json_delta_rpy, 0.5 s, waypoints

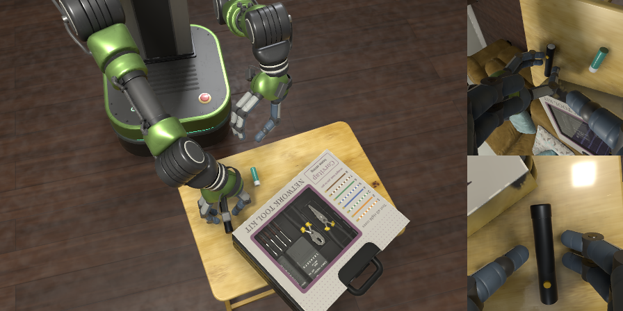R 749 105 647, 17 2 -98, 4 -100 -1, 30, tips 0 -24 146, 12 23 147, -12 23 147. L 619 186 765, 57 -49 -66, -2 79 -61, 39, tips 0 29 145, 12 -28 147, -12 -28 147. Camera 1073 53 1573, -45 10 -89, 19 98 1

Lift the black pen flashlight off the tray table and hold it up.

{"right": {"position": {"x": 0.3, "y": 0.1, "z": -0.1}, "grip": 0.00, "thumb": {"thumb_x": 0.0, "thumb_y": 9.6, "thumb_z": 0.0}, "index": {"index_x": 0.0, "index_y": -11.3, "index_z": 0.0}, "middle": {"middle_x": 0.0, "middle_y": -11.2, "middle_z": 0.0}}, "left": {"position": {"x": 0.3, "y": -0.1, "z": 0.0}, "thumb": {"thumb_x": 0.0, "thumb_y": 0.3, "thumb_z": 0.1}, "index": {"index_x": 0.0, "index_y": -0.2, "index_z": -0.4}, "middle": {"middle_x": 0.0, "middle_y": -0.2, "middle_z": -0.4}}}
